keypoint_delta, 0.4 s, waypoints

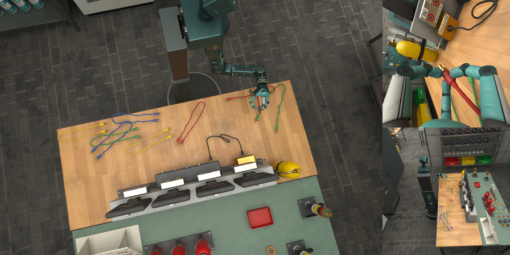R 437 1324 301, -1 43 -91, 1 91 43, 17, tips 0 -17 135, 15 8 135, -14 8 134. Base. Camera 1482, 0 99 14, 100 0 0

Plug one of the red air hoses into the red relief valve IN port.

R454566444470564534474532530t500501501i488498493m511499493 B500500500
